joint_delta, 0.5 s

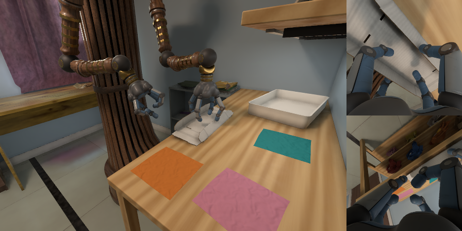R joints -21 -29 10 125 8 -61 -6, 472 -177 881, 54 17 -82, 78 25 57, 15, tips 0 0 179, 34 0 132, 0 35 132, -34 0 132. L joints -23 16 3 83 -1 -99 -157, 619 33 844, 0 0 -100, 100 5 0, 113, tips 0 65 179, 51 0 179, 0 -68 179, -50 0 178. Torso joints 546. Base. Camera 1010 -642 1178, -62 68 -40, 75 66 -4

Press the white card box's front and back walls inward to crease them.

R500500500500500500500501t500500500i500500500m500500500r500500500 L501502500489501505499485t500498500i500500500m500507500r500500500 B500500500
